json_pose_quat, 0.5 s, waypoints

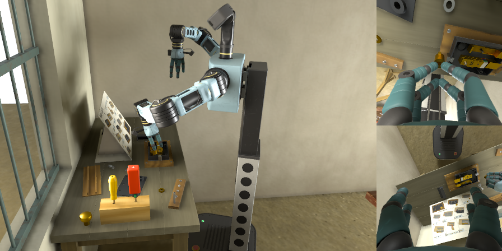R 325 -127 423, 0 0 -100, 0 100 0, 112, tips 19 -66 131, 19 66 131, -19 66 131, -19 -66 131. L 344 192 126, -26 -14 -95, 49 -87 -1, 4, tips 19 11 130, 19 -10 130, -19 -5 130, -19 5 130. Base. Camera -80 1470 830, 19 -90 -40, -98 -22 2
{"right": {"position": [0.325, -0.127, 0.423], "rotation": [0.001, 0.000, -1.000, 0.001], "gripper": 0.112, "thumb": [0.019, -0.066, 0.131], "index": [0.019, 0.066, 0.131], "middle": [-0.019, 0.066, 0.131], "ring": [-0.019, -0.066, 0.131]}, "left": {"position": [0.344, 0.192, 0.126], "rotation": [0.036, 0.956, 0.253, -0.146], "gripper": 0.004, "thumb": [0.019, 0.011, 0.130], "index": [0.019, -0.010, 0.130], "middle": [-0.019, -0.005, 0.130], "ring": [-0.019, 0.005, 0.130]}, "base": [0.000, 0.000, 0.000]}

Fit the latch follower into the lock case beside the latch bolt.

{"right": {"position": [0.325, -0.128, 0.423], "rotation": [0.001, 0.000, -1.000, 0.000]}, "left": {"position": [0.378, 0.135, 0.086], "rotation": [0.030, 0.972, 0.173, -0.153], "gripper": 0.000, "thumb": [0.019, -0.002, 0.124], "index": [0.019, 0.011, 0.118], "middle": [-0.019, 0.017, 0.117], "ring": [-0.019, -0.017, 0.117]}}
